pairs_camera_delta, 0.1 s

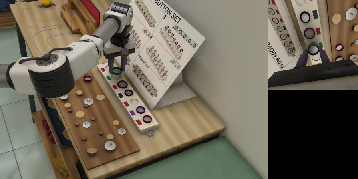R -63 -77 1149, -9 73 67, -89 25 -39, 37. Camera 774, 10 -74 -67

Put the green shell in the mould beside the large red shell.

position x=+0 y=+3 z=+3 grip=-9
